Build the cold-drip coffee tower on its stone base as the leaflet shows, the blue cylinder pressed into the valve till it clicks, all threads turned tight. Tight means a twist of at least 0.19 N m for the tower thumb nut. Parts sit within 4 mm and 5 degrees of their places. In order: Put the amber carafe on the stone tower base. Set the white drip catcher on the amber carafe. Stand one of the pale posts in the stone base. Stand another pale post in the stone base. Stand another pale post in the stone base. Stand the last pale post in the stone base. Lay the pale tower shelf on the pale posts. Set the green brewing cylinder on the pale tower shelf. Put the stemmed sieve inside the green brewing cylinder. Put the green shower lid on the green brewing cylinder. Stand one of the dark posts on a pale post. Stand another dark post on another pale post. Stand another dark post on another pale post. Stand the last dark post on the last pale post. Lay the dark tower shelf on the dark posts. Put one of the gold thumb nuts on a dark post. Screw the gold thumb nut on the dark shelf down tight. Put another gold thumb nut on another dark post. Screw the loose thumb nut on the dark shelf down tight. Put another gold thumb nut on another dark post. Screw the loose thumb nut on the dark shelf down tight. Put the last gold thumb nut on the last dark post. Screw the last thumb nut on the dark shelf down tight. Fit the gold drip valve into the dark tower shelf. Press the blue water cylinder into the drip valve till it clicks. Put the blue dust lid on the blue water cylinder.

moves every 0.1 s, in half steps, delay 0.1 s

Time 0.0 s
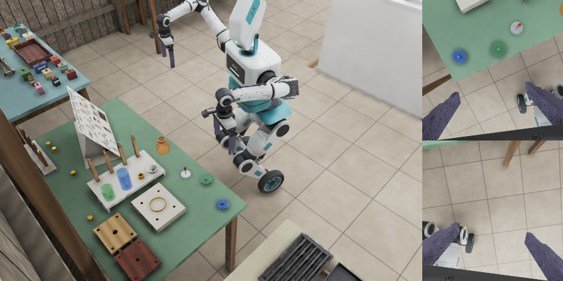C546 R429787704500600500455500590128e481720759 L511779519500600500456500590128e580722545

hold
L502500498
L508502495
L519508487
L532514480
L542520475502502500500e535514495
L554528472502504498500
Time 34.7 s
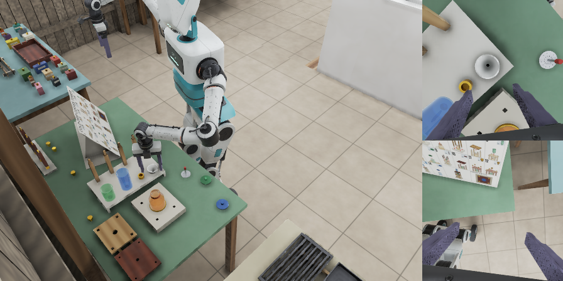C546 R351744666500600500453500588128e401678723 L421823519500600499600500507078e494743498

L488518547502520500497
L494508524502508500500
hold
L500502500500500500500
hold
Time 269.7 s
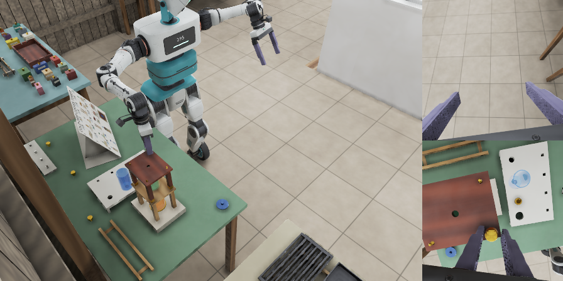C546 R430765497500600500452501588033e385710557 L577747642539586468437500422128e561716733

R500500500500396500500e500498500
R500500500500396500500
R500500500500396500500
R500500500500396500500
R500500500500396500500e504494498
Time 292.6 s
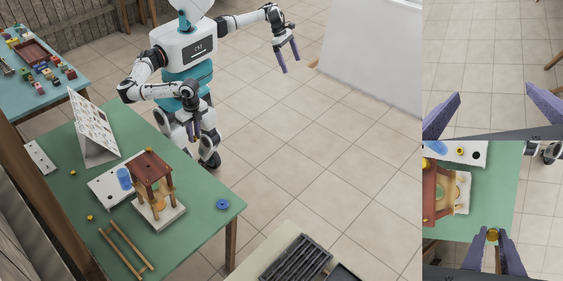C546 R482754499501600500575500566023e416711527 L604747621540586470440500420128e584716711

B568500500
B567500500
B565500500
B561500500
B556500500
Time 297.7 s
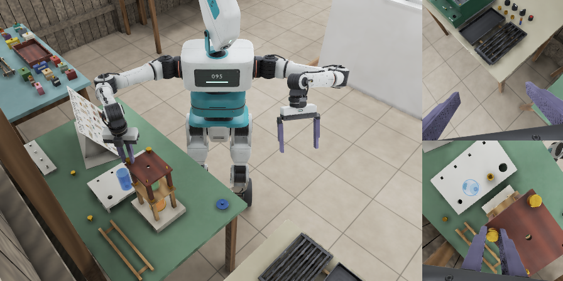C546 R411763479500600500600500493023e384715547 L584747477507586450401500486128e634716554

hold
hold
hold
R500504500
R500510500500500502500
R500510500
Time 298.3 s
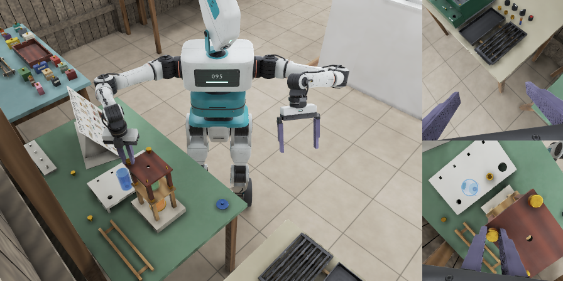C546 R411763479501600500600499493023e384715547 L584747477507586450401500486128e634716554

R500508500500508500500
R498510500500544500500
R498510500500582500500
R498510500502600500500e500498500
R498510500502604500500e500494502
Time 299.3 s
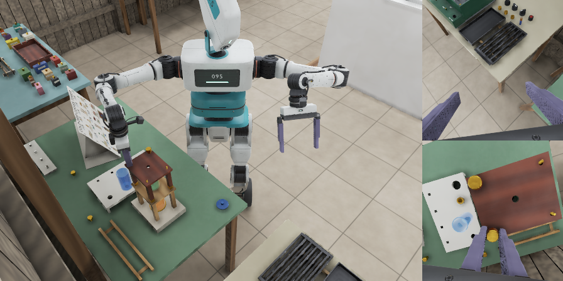C546 R412764479500600499521499402023e384715547 L584747477507586450401500486128e634716554

R498510500502606500500e498502504
R498510502502606500500e498502504
R498510502502604500500e500498500
R498510502502604500500
R498510500502606500500
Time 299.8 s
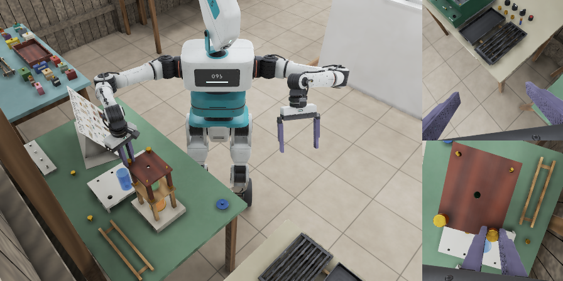C546 R412764479500600499430500429023e384714547 L584747477507586450401500486128e634716555

R498510500502606500500
R498510502502604500500
R498510502502604500500e500496500
R498510502502606500500
R500510502502606500500
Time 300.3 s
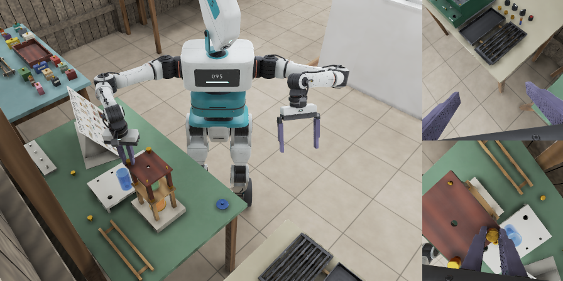C546 R411764479500600499402500519023e384714547 L584747477507586450401500486128e634716554

R500510502502604500500
R500510500502604500500e500500500
R500510500502606500500e500496502
R500510502502606500500e500498500
R500510502500604500500e498500502
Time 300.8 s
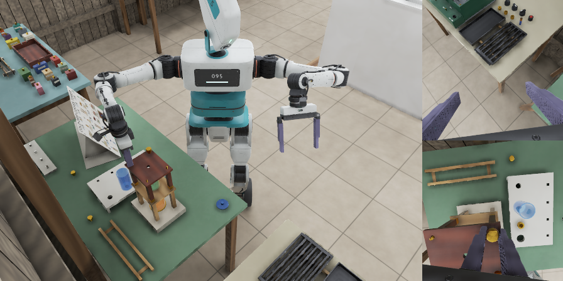C546 R411764479500600500471500596023e384713547 L584747477507586450401500486128e634716554

R498510500500604500500e498502502
R498510500502606500500e500502500
R500510500502606500500
R500510500500598500510
R498510500500560500500
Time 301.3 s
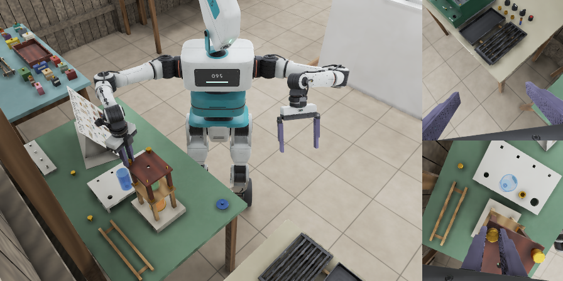C546 R412764479500600500556500583023e384713547 L584747477507586450401500486128e634716555

R498510500502522500500
hold
hold
hold
hold
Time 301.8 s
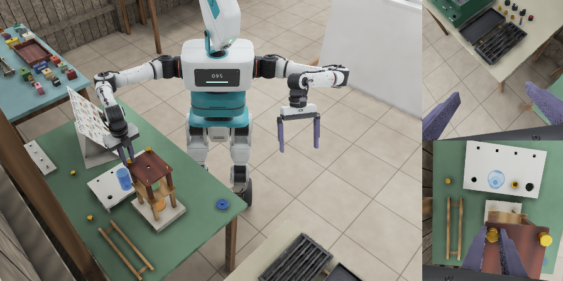C546 R412764479500600500576500565023e384713547 L584747477507586450401500486128e634716555

hold
R500500502500492500500
R500494502500456500500
R500492500500418500500e500492504
R500494498500400498500
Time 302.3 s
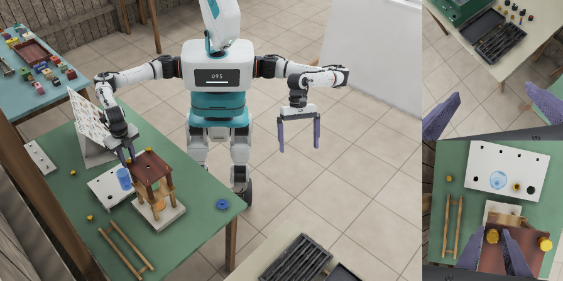C546 R411765479500600500559500581033e384713547 L584747477507586450401500486128e634716555

R500498500500396498500
R500500500500396500500
R500500500500396500500
R500500500500396500500e500498500
R500500500500396500500
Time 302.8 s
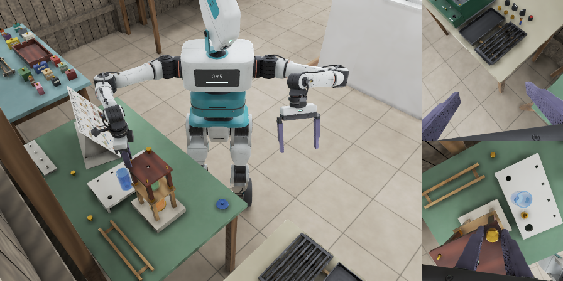C546 R411764479500600500475500597033e384714547 L584747477507586450401500486128e634716554

R500500500500396498500
R500502500500396498500
R500500500500396500500e500496502
R500500500500396500500
R502498500500396500500
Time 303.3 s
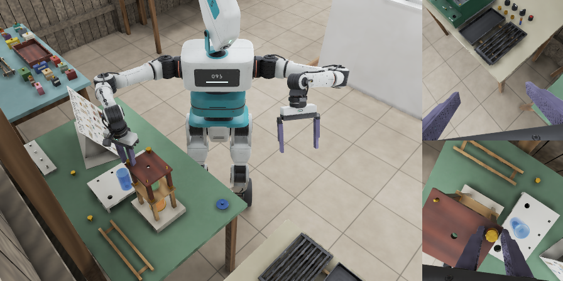C546 R411764479500600500403500523033e384714547 L584747477507586450401500486128e634716554

R500500500500396500500
R500500500500396500500
R500502500500396500500e500500500
R500500500500396500500
R498500500500396500500
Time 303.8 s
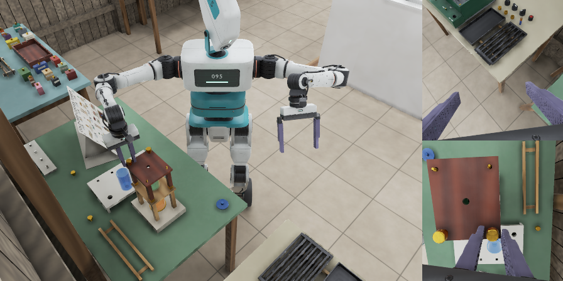C546 R411764479500600500427500431033e384714547 L584747477507586450401500486128e634716554

R498502500500396500500
R500500500500396500500e500498500
R502500500500396500500
R500500500500396498500
R500500500500396498500
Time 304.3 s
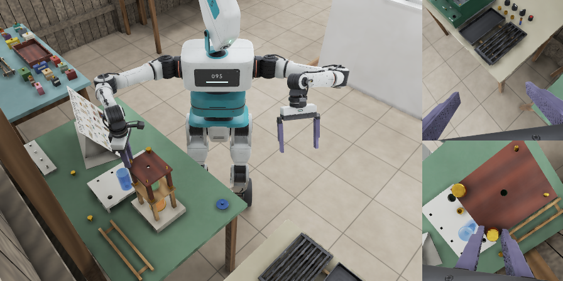C546 R411764479500600500508500400033e384715547 L584747477507586450401500486128e634716555

R500500500500404500467e500496502
R500500500500440500500
hold
hold
hold
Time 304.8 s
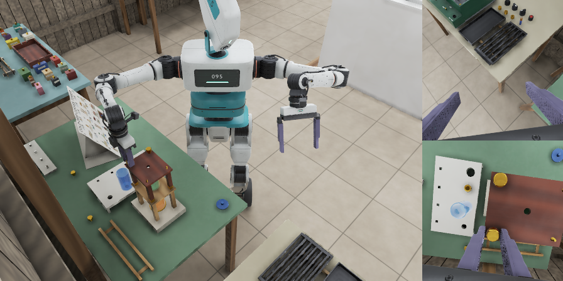C546 R411764479500600500567500426024e384715547 L584747477507586450401500486128e634716554

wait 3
R500506500
R500510500500506500500
R500510500500544500500
R500510500500584500500
R498510500500600500500
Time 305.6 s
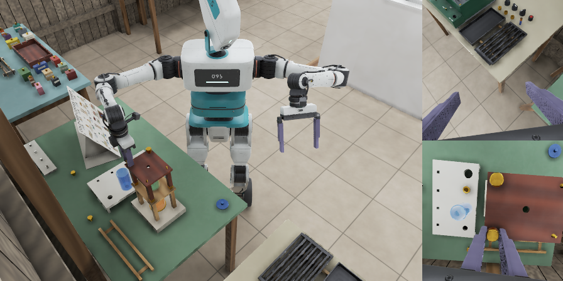C546 R411764479500600500549500413023e384715547 L584747477507586450401500486128e634716554

R498510500500604500500e498500502
R498510500500606502500e498496504
R498510500500606502500e498496504
R498510500500606500500
R498510500500606500500
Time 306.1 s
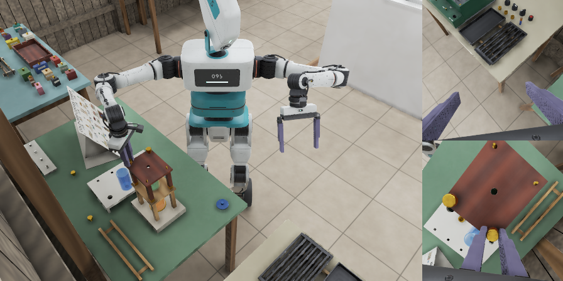C546 R412764479500600500464500407023e384714547 L584747477507586450401500486128e634716554

R498510498500606502500
R498510498502606502500
R498510500502606502500e500496502
R498510500500606502500
R498510500500606502500
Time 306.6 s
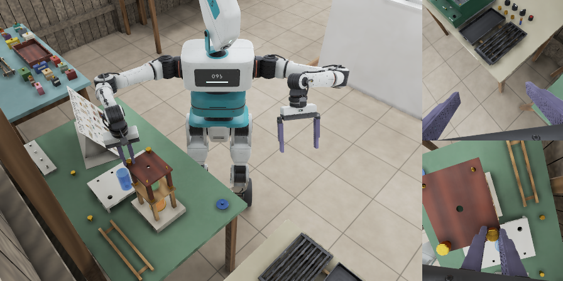C546 R412764479500600500402500479023e384714547 L584747477507586450401500486128e634716555

R498510500502606500500
R498510500502604500500
R498510500502604502500e500496502
R498510500502606502500e500494502
R498510500502606502500e500498502
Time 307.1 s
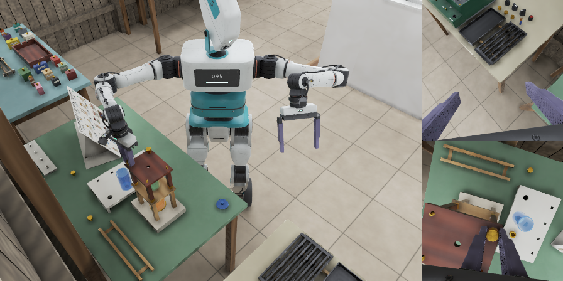C546 R412764479500600499435501576023e384713547 L584747477507586450401500486128e634716554

R498510500502606500500
R498510502502606500500
R498512502502606500500
R498512502502606500500e500496500
R498512502502606500500
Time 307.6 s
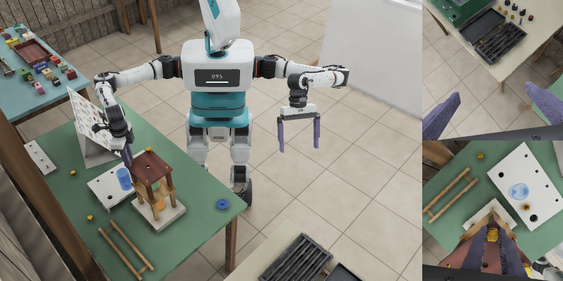C546 R412764479500600499519501598023e383714548 L584747477507586450401500486128e634716554

R498512500502598500510
R498512500502562500500
hold
R498510502502504500500
hold
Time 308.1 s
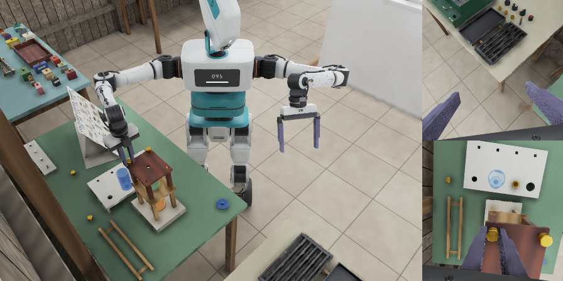C546 R411764479500600499575501566023e383713548 L584747477507586450401500486128e634716554

hold
R502500500500492500500
R502496500500456500500
R500492498500418500500
R500494500500400500500e502498496
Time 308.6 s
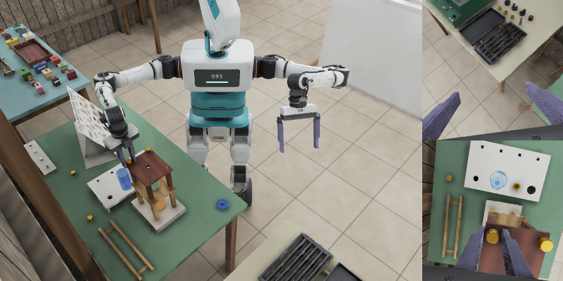C546 R411765479500600500559500581033e384714547 L584747477507586450401500486128e634716554

R500498500500396500500
R500498500500396498500
R500500500502396498500e500500502
R500500500500396500500
R500500500500396500500
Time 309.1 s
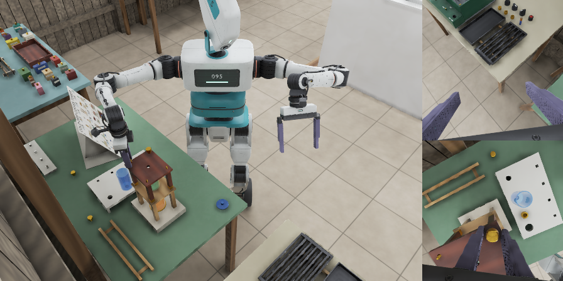C546 R411765479500600500475500597033e384714547 L584747477507586450401500486128e634716554

R500500500500396500500
R500500500500396500500e500500500
R500500500500396500500
R500500500500396500500
R500502500500396500500e500498500
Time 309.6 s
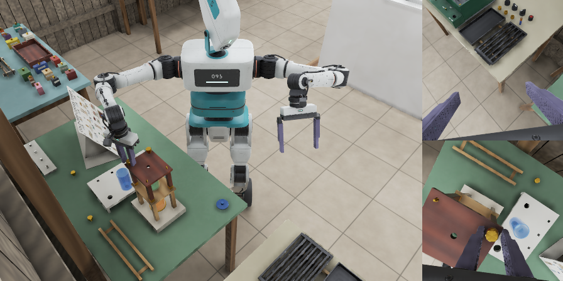C546 R411764479500600500403500523033e384715547 L584747477507586450401500486128e634716555

R500502500500396500500
R500498500500396500500
R500500500500396500500
R500500500500396500500e500496502
R500500500500396500500
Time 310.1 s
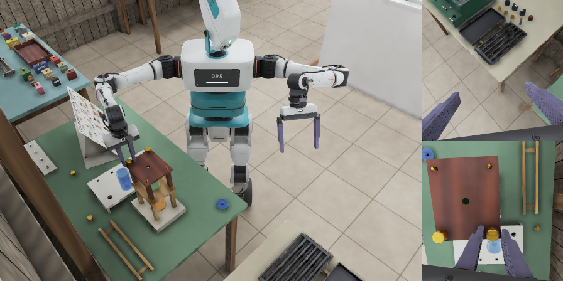C546 R411764479500600500421500439033e384715547 L584747477507586450401500486128e634716555

R500498500500396500500
R500500500500396500500
R500502500500396500500
R500500500500396498500e500498500
R500500500500396498500
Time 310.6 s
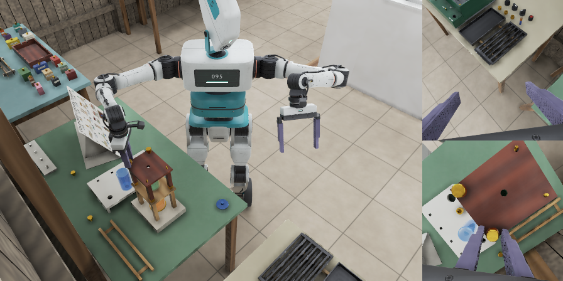C546 R411764479500600500508500400033e384716547 L584747477507586450401500486128e634716554

R500500500500404500467
R498500500500440500500
hold
R500500500500498500500
hold
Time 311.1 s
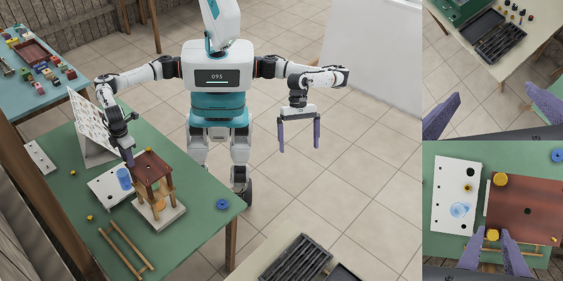C546 R411764479500600500567500426024e384716547 L584747477507586450401500486128e634716554

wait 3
R500506500500500500504
R500510500500508500500
R500510500500544500500
R500512500500582500500e498498502
R500512500500600500500e498498502
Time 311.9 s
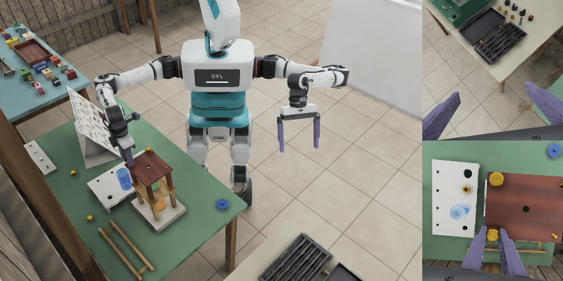C546 R411764479500600500549500413023e384715547 L584747477507586450401500486128e634716554

R498512500500606500500e498500502
R498512500502606500500e500502500
R498512500502606500500e500502500
R500512500502606500500e500502500
R500512500502606500500e500500500
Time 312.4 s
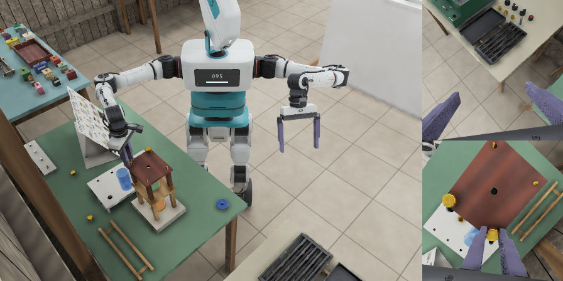C546 R411764479500600500455500411023e384715547 L584747477507586450401500486128e634716554

R498512500502606502500
R498512500502606500500
R498512500500606500500
R498512500500606500500
R498512500502604500500e500498500
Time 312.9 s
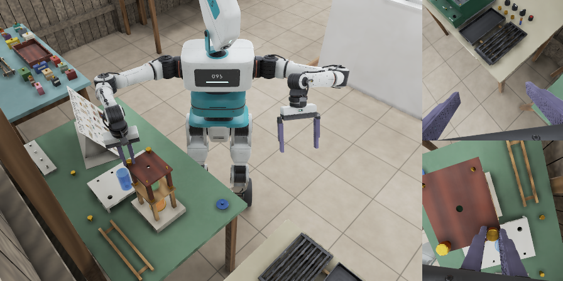C546 R412764479500600499402500479023e384715547 L584747477507586450401500486128e634716554

R498512498502604500500e500494502
R498512498502606500500
R498512500502606502500
R498512500502606502500
R498512500500606500500
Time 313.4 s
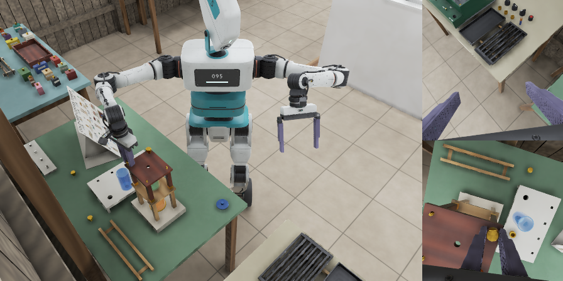C546 R412765479500600500428500570023e384714547 L584747477507586450401500486128e634716554

R498512500500606500500e498498504
R498512500502606500500e500494502
R498512500502606500500
R498512500502606500500
R498512502502606500500
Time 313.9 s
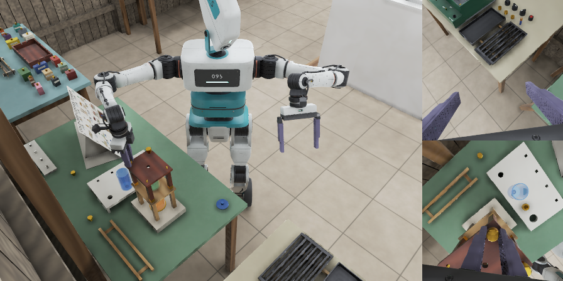C546 R412765479500600500519500598023e384713547 L584747477507586450401500486128e634716554

R498512502502598502510
R498512502502562500500
R498512500
R498512500500504500500
hold
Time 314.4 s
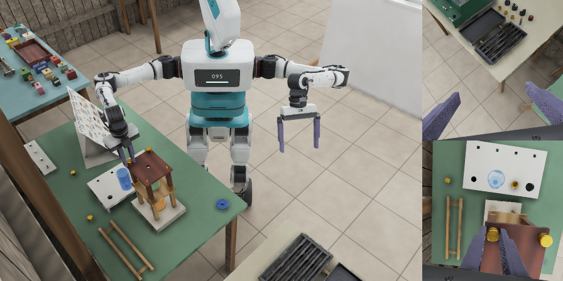C546 R411766479500600500575500566033e383714547 L584747477507586450401500486128e634716554

hold
R500498500500494500500
R500494500500456500500e500492502
R500492500500416500500
R500492500500400500500
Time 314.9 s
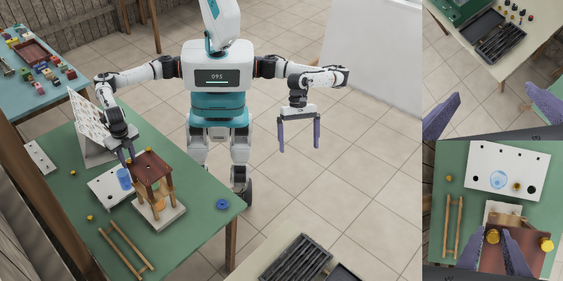C546 R411766479500600500566500575033e383714548 L584747477507586450401500486128e634716554

R500498500502398500500
R500500500502396500500e502498498
R500502500500396498500
R500500500500396498500
R500500500500396500500
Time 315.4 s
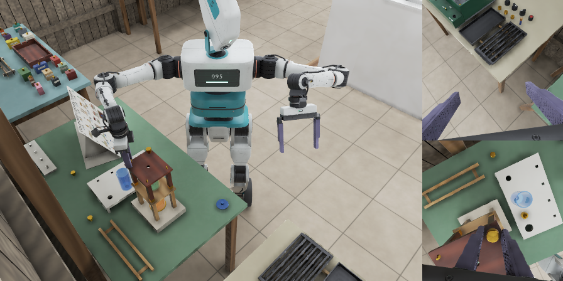C546 R411765479500600500475500597033e384714547 L584747477507586450401500486128e634716554

R500500500500396500500e500500500
R500500500500396500500
R500500500500396500500
R500502500500396500500e500500500
R500502500500396500500
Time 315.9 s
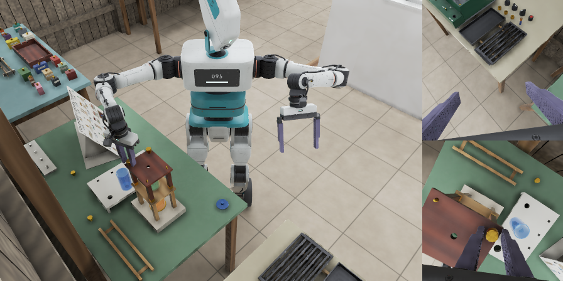C546 R411765479500600500405500533033e384715547 L584747477507586450401500486128e634716554

R500498500500396500500
R500500500500396500500
R500500500500396500500e500498500
R500500500500396500500
R500500500500396498500
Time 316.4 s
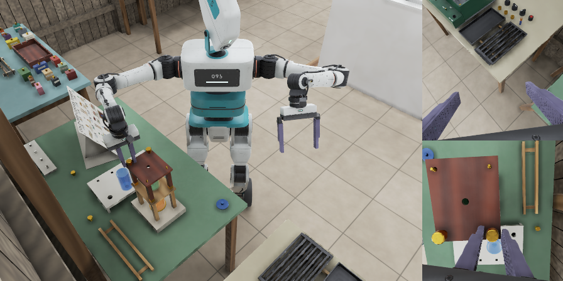C546 R411765479500600500421500439033e384715547 L584747477507586450401500486128e634716555

R500500500500396500500
R498500500500396500500e500496502
R500500500500396500500
R500500500500396500500
R500500500500396500500
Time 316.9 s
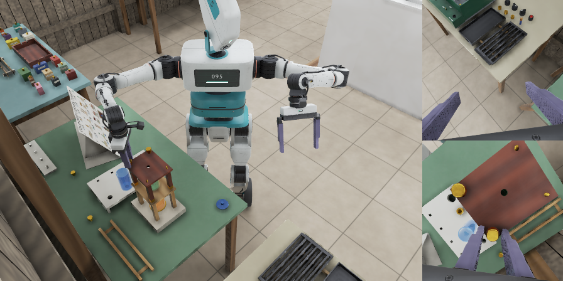C546 R411765479500600500517500401033e384715547 L584747477507586450401500486128e634716554

R500500500500404500493
R500500500500440500500
hold
R500500500500498500500
hold
